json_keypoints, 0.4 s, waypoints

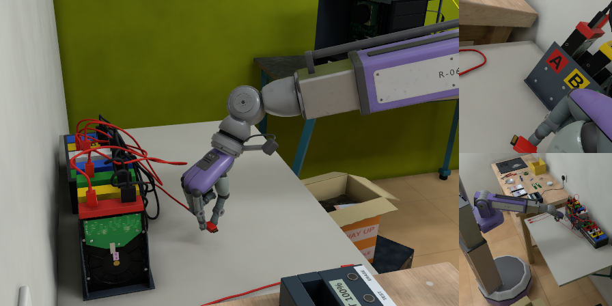R 568 -318 53, -3 7 -100, 100 1 -3, 0, tips 15 38 121, 16 63 122, 7 33 70, -8 29 64, -17 31 57. Base. Camera 1033 397 604, -52 -74 -43, -82 57 2
{"arm": {"points": [572.5, -326.4, 172.5, 558.3, -317.9, 53.3, 578.3, -317.7, 52.6], "thumb": [15.1, 37.7, 121.1], "index": [15.9, 62.7, 122.2], "middle": [7.0, 32.8, 70.1], "ring": [-7.9, 28.9, 64.1], "little": [-17.1, 31.1, 56.5]}, "base": [0.0, 0.0, 0.000]}

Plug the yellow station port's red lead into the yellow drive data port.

{"arm": {"points": [485.5, -403.5, 185.3, 469.5, -400.4, 66.0, 487.3, -391.2, 65.5], "thumb": [17.0, 49.4, 116.7], "index": [17.6, 51.4, 119.4], "middle": [6.9, 32.9, 70.0], "ring": [-8.2, 29.2, 62.6], "little": [-16.6, 31.2, 57.4]}}
